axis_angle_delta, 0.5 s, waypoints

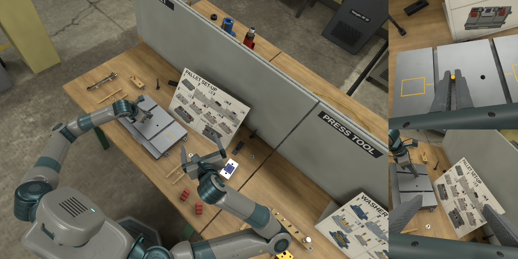R 524 -189 386, 75 43 -50, 63 -70 35, 128. L 712 166 81, 55 -19 -81, -33 -94 0, 9. Base. Camera 86 -272 1239, 49 13 -86, 42 -90 10

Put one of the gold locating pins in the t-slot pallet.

right position: 0.0 0.0 0.0
left position: 0.0 0.0 -1.1; rotation: -0.92 0.36 -0.13 0.1; gripper: 0.0
base: 0.0 0.0 0.0
